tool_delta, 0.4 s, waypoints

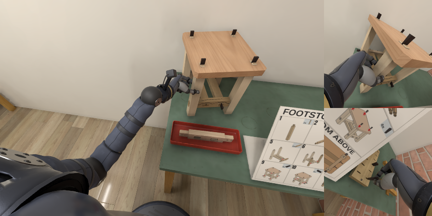R 849 564 114, 34 94 1, 19 -8 98, 0, tips 15 39 125, 16 55 126, 6 45 62, -10 43 56, -22 42 51. L 140 446 466, 90 42 6, 7 0 -100, 18, tips 15 -24 124, 15 -69 125, 7 -45 63, -10 -42 56, -22 -42 51. Base. Head 22 51. Camera 628, 0 78 62, 100 0 0

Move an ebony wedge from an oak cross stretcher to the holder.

R503501507500498499501t502512496i502488496m500499501r500500500l501499500 L500500500500500500485t503471490i504530489m500501501r500500500l500500500 B500500500
